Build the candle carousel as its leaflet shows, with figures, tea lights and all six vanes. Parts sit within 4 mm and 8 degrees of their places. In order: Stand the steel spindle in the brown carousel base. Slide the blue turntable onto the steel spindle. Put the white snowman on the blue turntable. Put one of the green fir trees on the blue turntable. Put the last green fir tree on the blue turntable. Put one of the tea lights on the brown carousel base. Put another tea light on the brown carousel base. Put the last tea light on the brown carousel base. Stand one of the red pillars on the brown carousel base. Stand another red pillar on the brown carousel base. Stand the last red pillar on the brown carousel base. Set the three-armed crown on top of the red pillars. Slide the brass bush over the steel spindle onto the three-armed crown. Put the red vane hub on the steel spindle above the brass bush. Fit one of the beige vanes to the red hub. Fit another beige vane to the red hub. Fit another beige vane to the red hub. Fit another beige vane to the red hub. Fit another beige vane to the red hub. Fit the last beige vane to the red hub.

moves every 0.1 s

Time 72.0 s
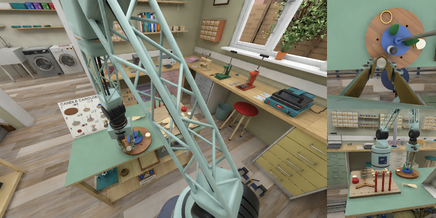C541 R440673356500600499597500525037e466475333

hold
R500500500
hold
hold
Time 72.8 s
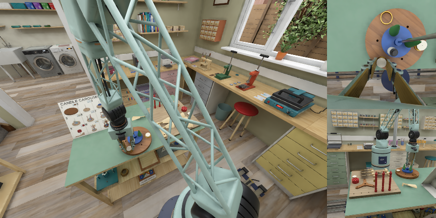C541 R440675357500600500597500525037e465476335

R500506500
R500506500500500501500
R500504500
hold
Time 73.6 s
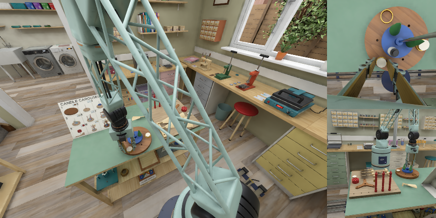C541 R440677356499600500597501525052e463478336

hold
hold
hold
R500491500
R500481501
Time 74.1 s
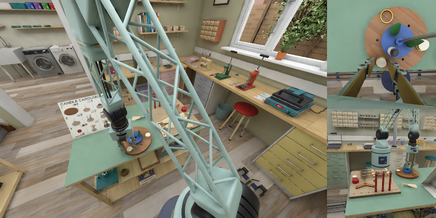C541 R440675356499600500597501525052e465477335

R503468502
R508460505500501500500
R521456513500504499500
R532461521500506499500
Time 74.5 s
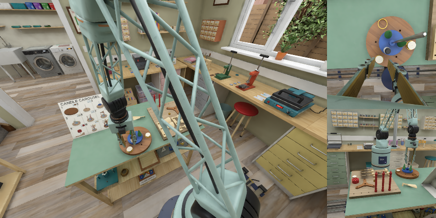C541 R444659359499600501597501523052e478466328

R543476529499507499500
R550490533499508499500
R552501535500509499500
R553505535501509498500
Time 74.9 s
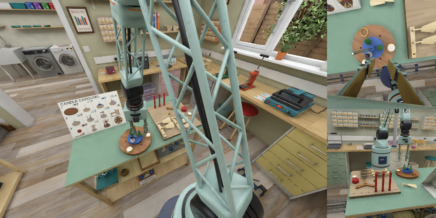C541 R463653372498600499599503512052e495461332

R553506534501508497500
R553506535501508497500
R553506534501509497500
R553506535501509497500
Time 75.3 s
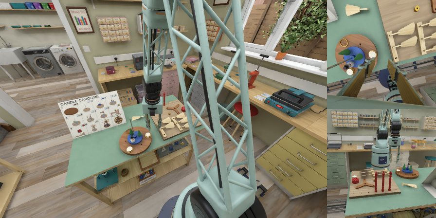C541 R486655387498600499600502499052e508463343

R553506535501509497500
R554506535502509497500
R554506534502509497500
R553507534501509497500
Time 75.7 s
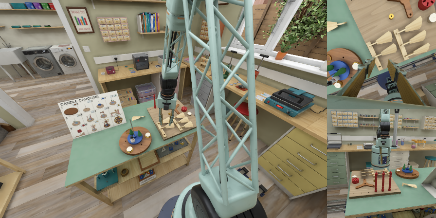C541 R508657401497600499599502486052e522466353

R553507534501508497500
R553506535501508497500
R553506535501509497500
R553506535502509497500
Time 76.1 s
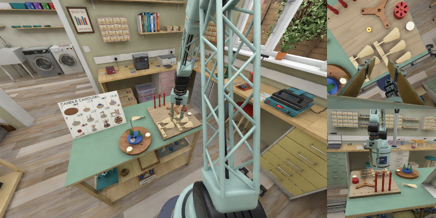C541 R530659416498600499596502474052e536471362

R552508535502509498500
R551509537501508498500
R547512541501507497500
R542514543501506497500
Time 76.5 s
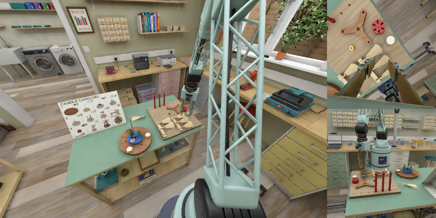C541 R551663432498600499593502463052e549478371

R534516541501505497500
R527517537502504498500
R517513527
R510509517502501498500
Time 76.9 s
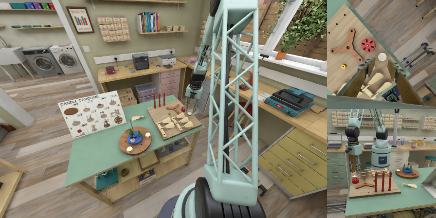C541 R563669447498600498591501458052e556487381

R504505508
hold
hold
hold
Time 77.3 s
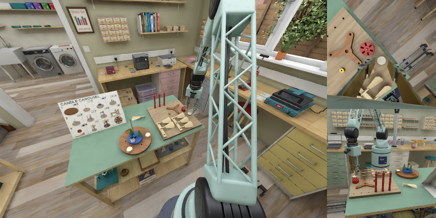C541 R564670449500600499590500457052e556489382

hold
hold
R500503500
R500508500
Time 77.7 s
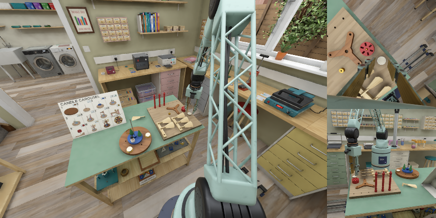C541 R564671449500600500590500457052e556489382

R501513500
R501515500
R500514500
R500510500
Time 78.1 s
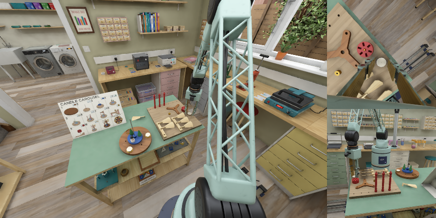C541 R564677449500600500590500457052e556492386

R500505500
hold
hold
R500500500501500500476
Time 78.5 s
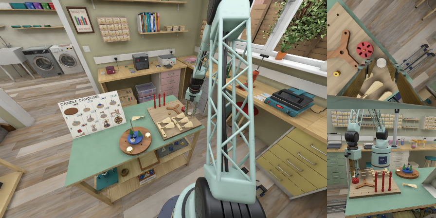C541 R564677449500600500590500457052e556493386

hold
hold
hold
hold
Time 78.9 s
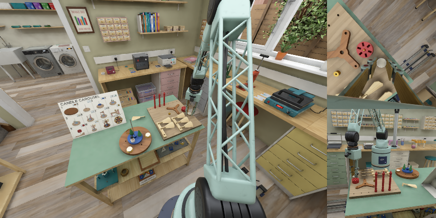C541 R564677449500600501590500457037e556493386

hold
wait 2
R500492500
R498482499500501500500
R492470496499503500500
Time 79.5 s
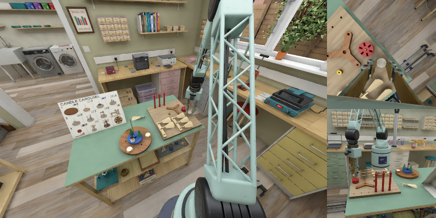C541 R564672449500600501590500456037e556490384

R483465493499505500500
R467470488499509500500
R453479482499513500500
R445489480499516500500
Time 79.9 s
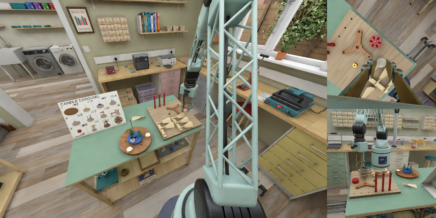C541 R548661443501600501582500443037e547481374

R442492478499517501500
R441494477499517502500
R441494477499517502500
R441494477499517502500
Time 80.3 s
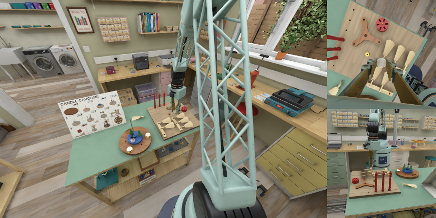C541 R523658433502600502564500424037e532476368

R441494477499517502500
R441493478499516502500
R442494478499516502500
R442495477499517502500
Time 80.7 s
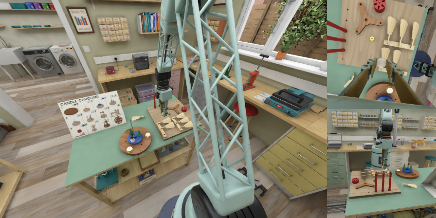C541 R499655424502600502544500410037e517472361

R441494477499517502500
R441493477499517503500
R441494478499517503500
R441494478499517502500
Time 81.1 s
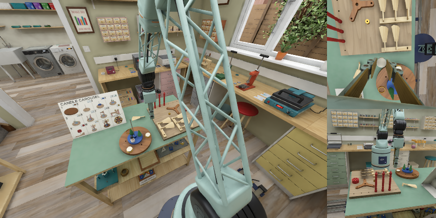C541 R474652415502600502519501402037e502471353

R441494478499517502500
R441495477499517502500
R441495477499517503500
R441498477499517503500
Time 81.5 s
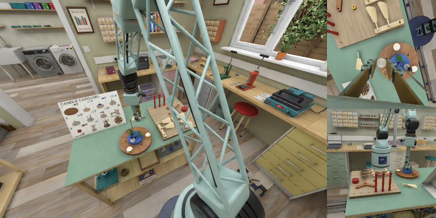C541 R449650405502600502493502400037e489471346

R443505478499516502500
R450521482499514502500
R460535486499511502500
R476544492499507503500
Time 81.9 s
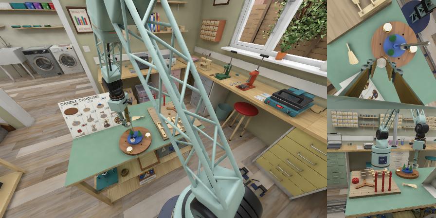C541 R429660398503600500475501403037e474477345

R489544495
R497534499
R500521500
R501509500
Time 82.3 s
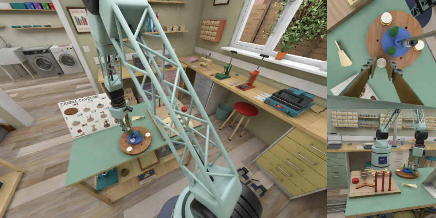C541 R428672397501600500474500404037e467486352

R500504501
hold
hold
R500503499
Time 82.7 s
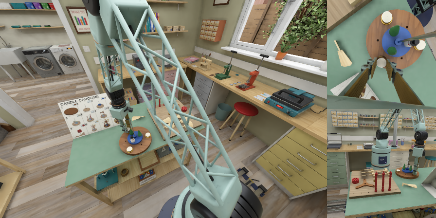C541 R428673397500600500474500404037e467486352

R500505499
R500507500
R500506500
R500506500
